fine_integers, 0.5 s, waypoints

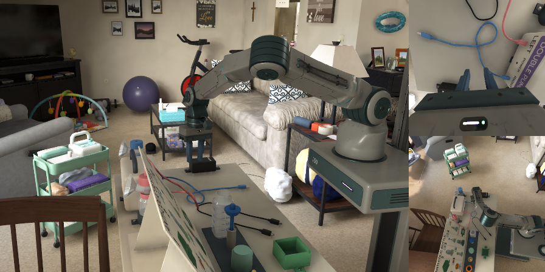R 554 -212 116, 4 2 -100, 93 37 4, 32. Base. Camera 753 1007 599, -18 -93 -31, -98 18 1
55414,-21169,11560,17457,25870,575,3191,0,0,0

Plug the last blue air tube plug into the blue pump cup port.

49769,-19807,10455,27771,16847,-2842,3191,53,0,12
